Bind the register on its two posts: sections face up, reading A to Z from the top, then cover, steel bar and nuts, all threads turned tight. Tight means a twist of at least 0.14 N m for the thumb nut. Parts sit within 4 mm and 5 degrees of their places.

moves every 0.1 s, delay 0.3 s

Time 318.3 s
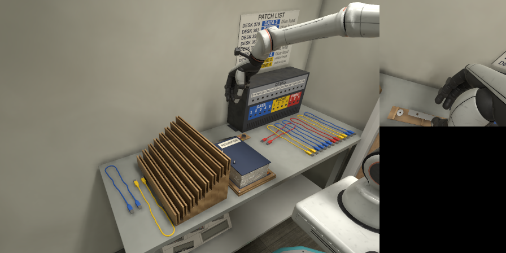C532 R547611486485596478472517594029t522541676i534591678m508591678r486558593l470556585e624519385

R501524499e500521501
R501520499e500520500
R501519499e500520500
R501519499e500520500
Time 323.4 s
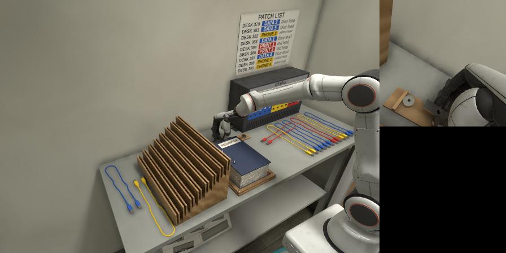C532 R535668488490599494452500588017t522546676i533584678m509583678r486557590l470556582e618561390

Ri498487496r500501496l500501497
R501497499
R501490499t502526491r500501496l500501497
R501481499500501500500
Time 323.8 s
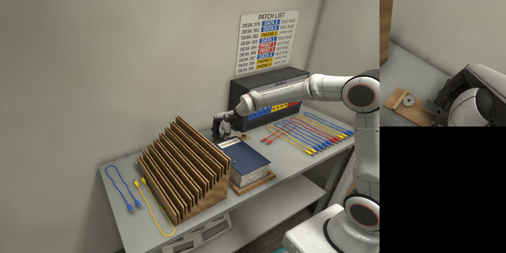C532 R535668488490599494452500588016t522546676i534583677m509583677r486558586l470557578e618561390

R501467496500506499500r500501497l500501497
R501456491500512499500
R501449485500518498500r499502498l500501498
R501449479499523497500
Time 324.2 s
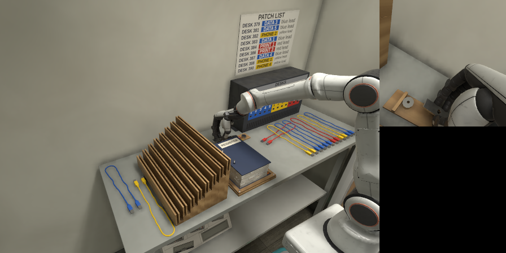C532 R535664488489599494453500588016t521546676i534583678m509583678r486559582l469558574e619560389

R501459471499527496500
R502476464499529496500
R501488460499530496500
R501492459499530496500
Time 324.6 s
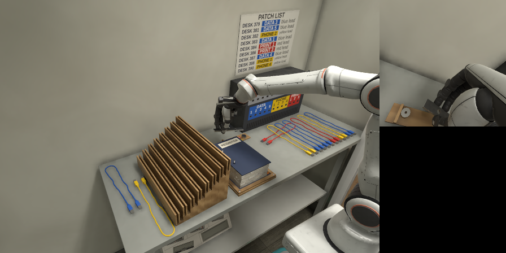C532 R536642481490599497482502598016t521546676i534583678m508583678r486561579l469559572e624557377

R502495459499530496500
R502497458498530496500
R501500462498529496500
R501504468497529496500
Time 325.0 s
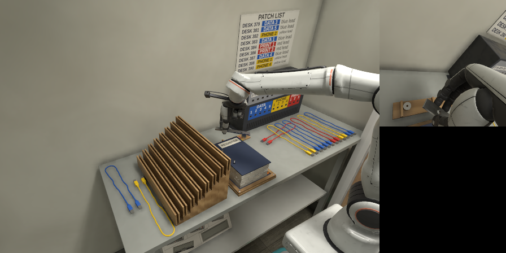C532 R537637466492600500521502598016t521546676i534583678m508583678r485561579l469559572e623556374

R501509475497530496500
R501513482497529496500
R500514488497523496500
R501511494498517497500
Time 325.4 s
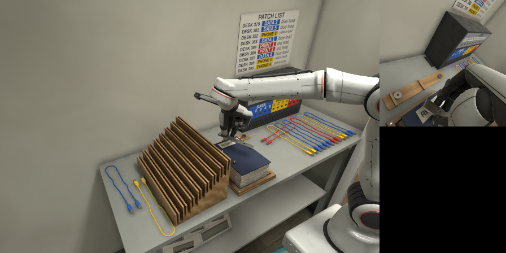C532 R538637450496600502562501579016t521546676i534583678m508583678r485561579l469559572e616558375

R501506497499509499500
hold
hold
R502499500499500499500
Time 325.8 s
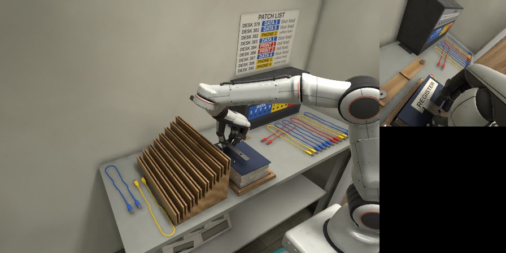C532 R538642445500600501586499552016t521546676i534583678m508583678r485561579l469559572e605562379

hold
R501499500499500500500
R500499499
R494500497497501500500
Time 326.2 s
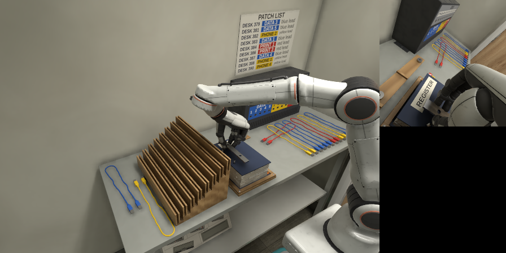C532 R539643444501600500587499550016t521546676i534583678m508583678r485561579l469559572e604563380

R488501495495502499500
R487504495495502499500
R490506496496502499500
R496507498
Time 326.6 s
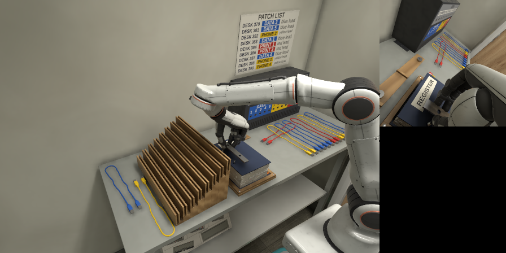C532 R537643444501600498587500549016t521546676i534583678m508583678r485561579l469559572e602563380

R500507500
R502505500
R502504500
hold
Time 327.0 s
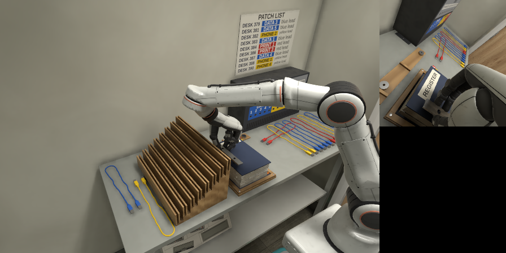C532 R533646442503600493589500547016t521546676i534583678m508583678r485561579l469559572e596567383

hold
R501497500
R501494500
R501491500t504526491i497487495
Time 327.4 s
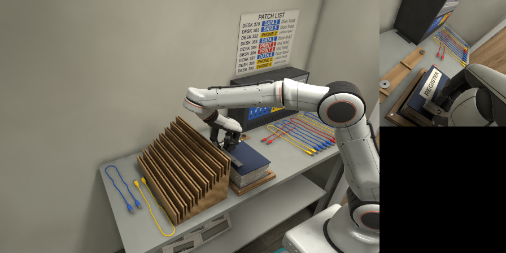C532 R533648442503600493588501547016t521546676i534583678m508583678r485561579l469559572e596567383

R502490499
R502493499
R501496500
hold
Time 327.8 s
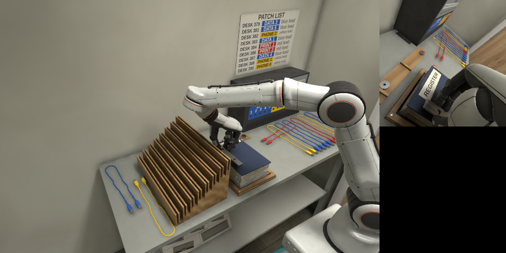C532 R533646442503600493588501547016t521546676i534583678m508583678r485561579l469559572e597567383

hold
R507498502502499501500
R512496504503498502500
R515495505504498502500
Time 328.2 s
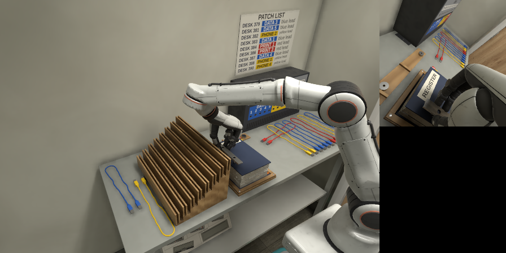C532 R533644442503600493588501547016t521546676i533583678m508583678r485561579l469559572e597567383

R513496505503499502500
R508497503502500501500
hold
hold
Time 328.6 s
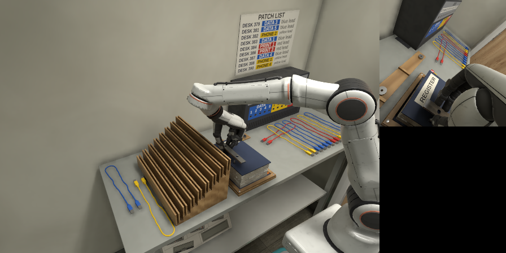C532 R537644444501600497587501549016t522546676i533583678m508583678r485561579l469559572e602564381

hold
R494499496497500498500
R488500493495501497500
R487504493495501497500
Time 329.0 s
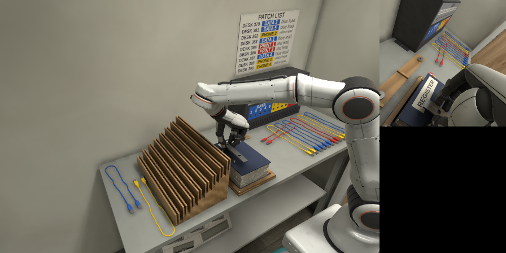C532 R538643445500600499587501549016t521546676i533583678m508583678r485561579l469559572e604563380

R492507495496501498500
R497508497
R500507499
R502505500
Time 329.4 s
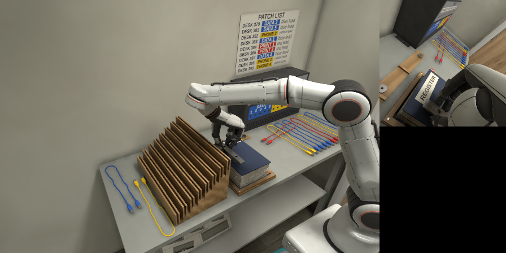C532 R534644442504600493588500548016t522546676i533583678m508583678r485561579l469559572e597567383

R502504500t502526491
hold
hold
R501497499
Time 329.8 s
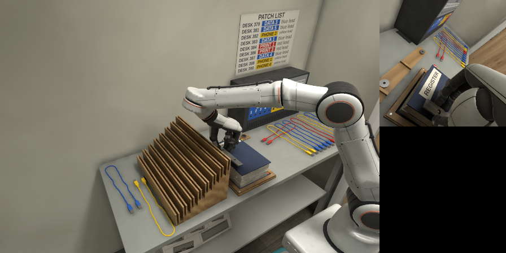C532 R533648442504600492588500547016t522546676i533583678m508583678r485561579l469559572e596567383

R501494499
R501490500
R502490500
R502493500
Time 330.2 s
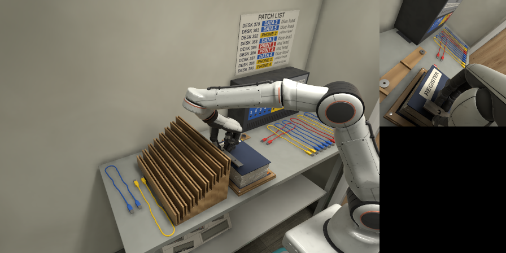C532 R533648442504600492588500547016t521546676i533583678m508583678r485561579l469559572e596567383

hold
hold
hold
R506497502501499501500
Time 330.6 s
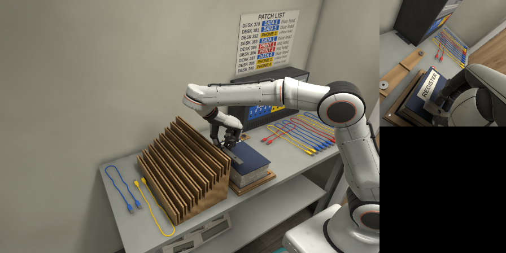C532 R533644442504600492588500547016t521546676i533583678m508583678r485561579l469559572e596567383

R511495504502498502500
R514494505503498503500
R513495505503499503500
hold
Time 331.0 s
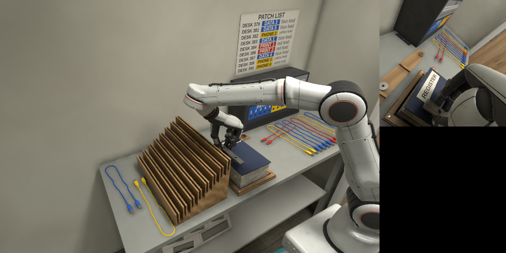C532 R534644443503600493588501548016t521546676i533583678m508583678r485561579l469559572e597566383

R503498500501500500500
hold
hold
hold
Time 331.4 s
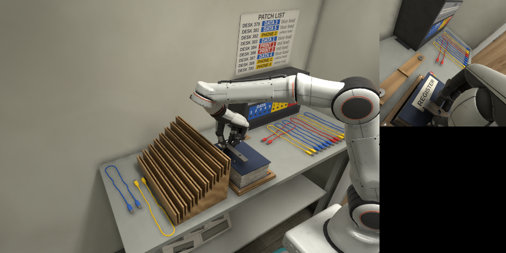C532 R538643445500600496587502550016t521546676i533583678m508583678r485561579l469559572e603563381

hold
R494499497501500500500
R487501494
R488504494
R494507497500500501500
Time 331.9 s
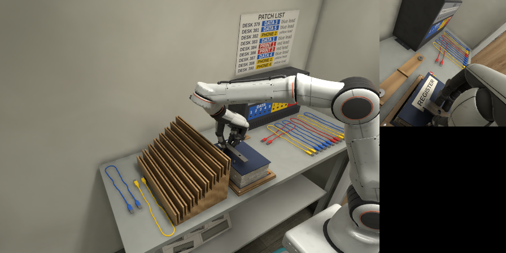C532 R538643445500600497587501550016t521546676i533583678m508583678r485561579l469559572e603563381

R498507498
R500507499
R502506499
R502504500
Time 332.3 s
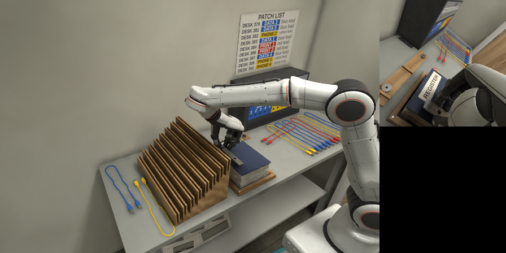C532 R533645443500600498587501549016t521546676i533583678m508583678r485561579l469559572e600565381

R502501500
hold
hold
R502501500500500500500t501513496i499494498m500493497
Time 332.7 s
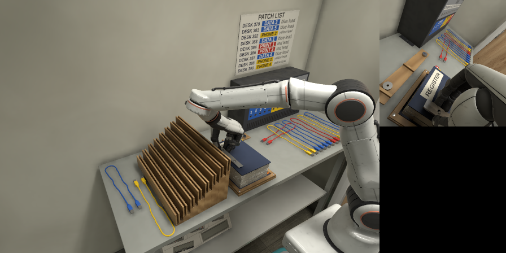C532 R533648442499600498587502550016t521546676i533583677m508583678r485561579l469559572e600565381

Rt500501500i500499500m500499500
Rt500499500i500501500m500501500
Ri500503500m500502500
Rt500500499i500504500m500503500
Rt500499500i500505501m500503500
Rt500496500i501510501m500508500r500498505l501498505
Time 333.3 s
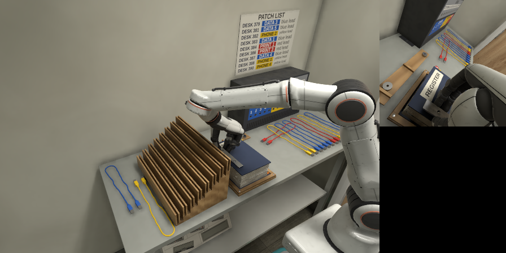C532 R533648442499600498587501550019t521543676i533582677m509584678r485561579l469559572e600565381

Rt501497500i501511501m500509500
Rt501499500i501511501m500505500r501496506l501497508
R501500500i501509502r500499507l500499505
Rr500499506l500500504
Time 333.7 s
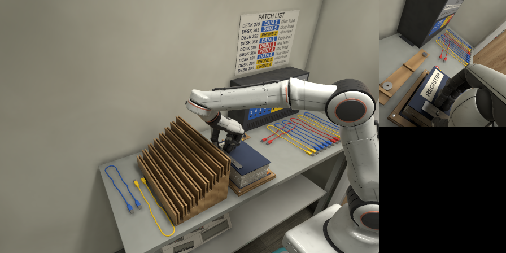C532 R533648442499600498587501550025t520541676i533586677m509588678r486560581l469559573e600565381

Rt500500501i501506502r500501505l501500502
Rm500499500r500500503l501500502
Ri501504501r500500503l501500502
hold
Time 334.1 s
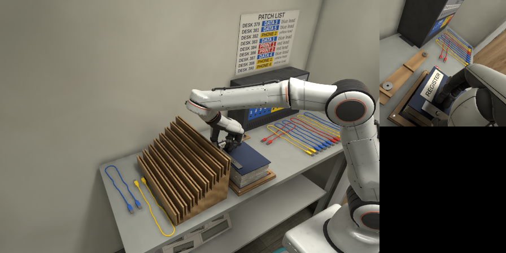C532 R533648442499600498587501550032t521540676i533594678m509593677r486557590l469556581e600565381

R502496500i501503501l501499502
R502486499
R508481497i500498500
R519482492501500500500i499496499
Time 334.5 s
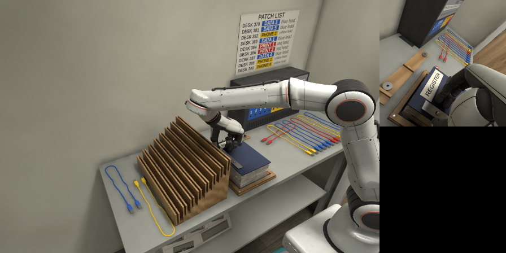C532 R533648442500600498587501550033t521540677i534595678m509593677r486557594l470556584e600565381

R527487489502500500500i499496499
R527491489
R521495492501501499500
R510497496
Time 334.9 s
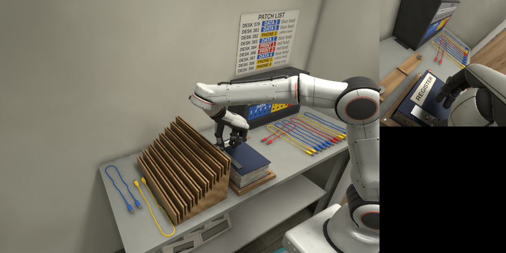C532 R538641441499600499587501550032t521540677i534594678m509593677r486557594l470555585e604562379

hold
hold
hold
R501500500t500499500i500503501m500499500
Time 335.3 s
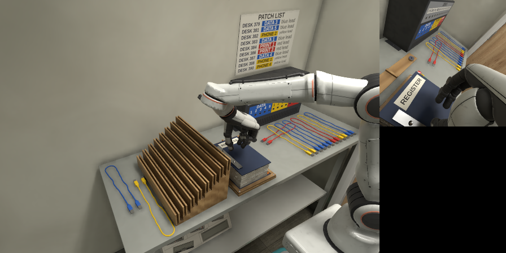C532 R545639438499600501587500549032t521540677i534593678m509593677r486557594l470555585e612559375

Rt500487502i499516503m499490494
Rt500469503i495531503m499471466
Rt500454500i492543499m500470442
Rt501464497i493536496m502485448
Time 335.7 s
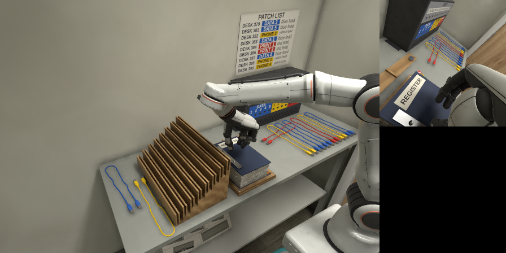C532 R545639438500600500587500549033t521539677i534595679m509591677r486557594l470555585e612559375

Rt501476495i493521495m501500468
Rt500490497m500502487
Rm500501494
hold
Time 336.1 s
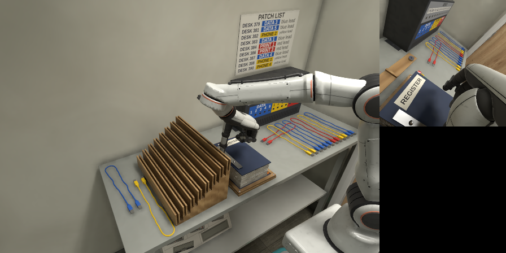C532 R545639438500600500587500549090t522491677i525644678m509560615r486557594l470555585e612559375

hold
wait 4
R499499505500494500500t500509502i499490502
R496499510500489500500t500515502i499485502
R494500513500485500500t500516501i500484501
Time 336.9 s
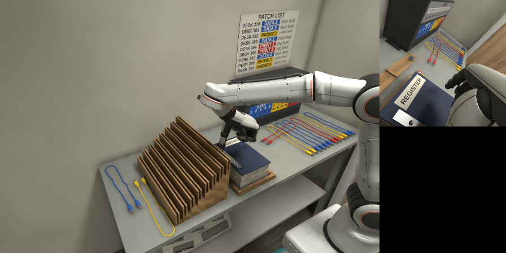C532 R545639438500600500587500549100t521485675i522649676m509562606r486557594l470555585e612559375

R494500515500483501500t500511500i500489500
R494499515500482501500t500510500i500489500
R494499515501482501500t500512500i500489500
R493500516501482501500t500511500i500489500
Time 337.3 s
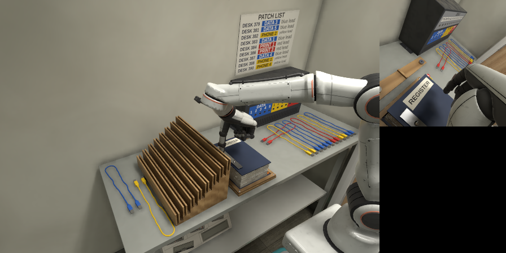C532 R542640442501600500577500564074t521501677i521630678m509562606r486557594l470555585e612559375

R493500516500482501500t500510500i500489500
R494499516500483501500t500509500i500488500
R494499516501482501500t500509500i500488500
R493499516501482501500t500509500i500487500
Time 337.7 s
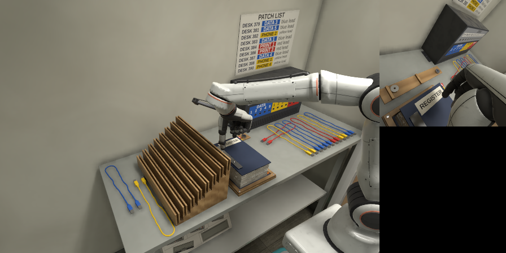C532 R539640449500600499557500582053t521515677i521616678m509562606r486557594l470555585e615558375

R493499515501482501500t500510500i500487500
R494500516501482501500t500510500i500494500
R494500516501483501500t500511500i500495500
R493499516501483501500t500505499i500491498m500500499r500500499l500500499
